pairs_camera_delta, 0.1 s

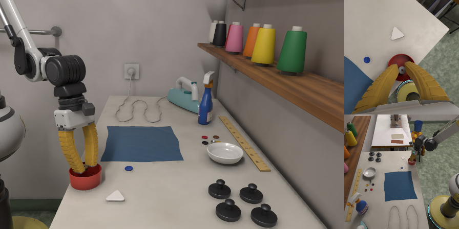R -230 142 749, 12 97 21, -55 24 -80, 18. Camera 437, 6 -94 -33

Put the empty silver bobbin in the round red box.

position x=+0 y=+13 z=+4 grip=-5
